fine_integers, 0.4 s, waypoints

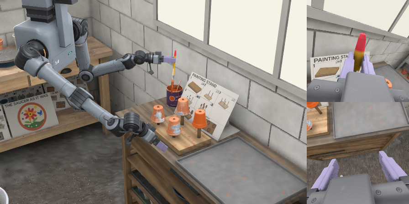R 734 -298 1177, 39 52 -76, 80 -59 0, 94. L 566 451 1268, 96 29 -5, 29 -94 20, 20. Base. Camera 1303 -1848 2300, -31 82 -48, 94 35 -1
73445,-29771,117697,-24033,-12127,-8811,9400,56607,45130,126751,-21664,-5407,-21162,2015,0,0,0

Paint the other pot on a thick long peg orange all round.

73446,-29758,117733,-24028,-12124,-8807,9400,61686,37385,129357,-22056,-4660,-22522,8,6,-10,1
